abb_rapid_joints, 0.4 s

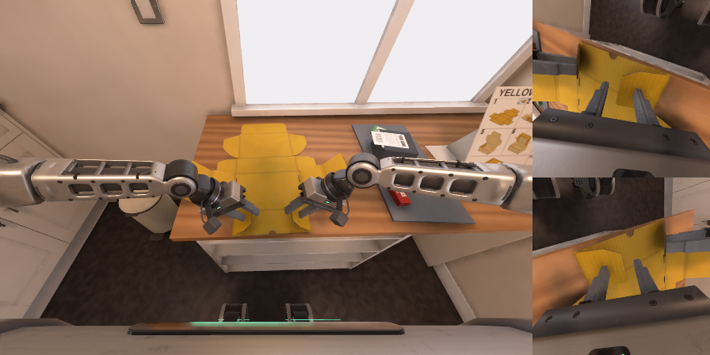R joints 65 52 -95 114 87 -45 52, 348 -84 852, -4 57 -82, -5 82 57, 42. L joints 70 48 -103 118 74 -39 73, 341 51 852, 3 -57 -82, -4 82 -57, 42. Torso joints 440. Base. Head 0 52. Camera 115 0 1307, 62 0 -79, 0 -100 0
T_ROB_R: MoveAbsJ [65.5,52.4,-95.5,114.5,87.0,-44.8,51.5], vmax, fine, tool0;
T_ROB_R: g_MoveTo 42.2;
T_ROB_L: MoveAbsJ [69.8,47.9,-102.7,118.2,73.9,-39.0,73.1], vmax, fine, tool0;
T_ROB_L: g_MoveTo 42.2;
Set_torso [440.5];
Set_base [0.0,0.0,0.0];
Set_head [0.0,52.0];

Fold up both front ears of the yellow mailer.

T_ROB_R: MoveAbsJ [63.5,49.9,-96.2,112.1,84.8,-43.1,52.2], vmax, fine, tool0;
T_ROB_R: g_MoveTo 39.3;
T_ROB_L: MoveAbsJ [67.5,45.3,-103.1,115.3,71.5,-37.7,74.0], vmax, fine, tool0;
T_ROB_L: g_MoveTo 39.3;
